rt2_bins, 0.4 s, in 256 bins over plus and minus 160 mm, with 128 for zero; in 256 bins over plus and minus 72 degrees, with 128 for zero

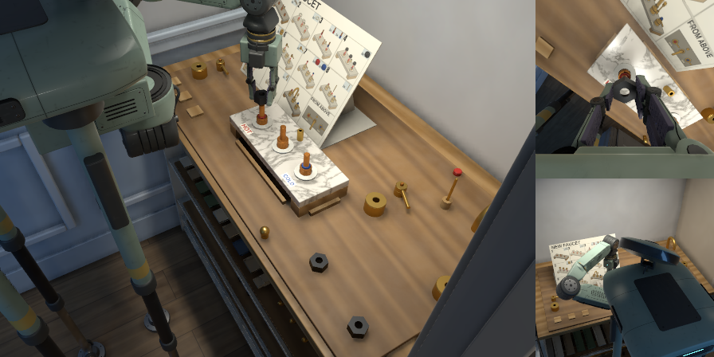R 520 42 160, 0 0 -100, 71 -71 0, 33. Base. Camera 80 -755 838, 34 59 -73, 87 -50 0

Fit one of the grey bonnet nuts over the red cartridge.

0 128 128 102 128 128 128 255 128 128 128
